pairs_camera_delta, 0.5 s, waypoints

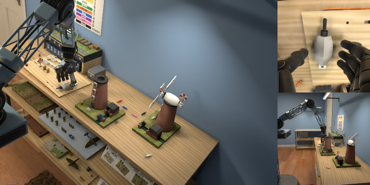R -487 -70 1741, -20 78 60, -68 -55 49, 79, tips 0 -53 176, 30 50 178, 0 49 178, -30 50 178. Base. Camera 1106, 18 -79 -58

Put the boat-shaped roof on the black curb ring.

position x=-3 y=+14 z=+13 rotation rx=+0.1 ry=+0.0 rz=+0.0 grip=-1 thumb thumb_x=+0 thumb_y=+0 thumb_z=+0 index index_x=+0 index_y=+0 index_z=+0 middle middle_x=+0 middle_y=+0 middle_z=+0 ring ring_x=+0 ring_y=+0 ring_z=+0
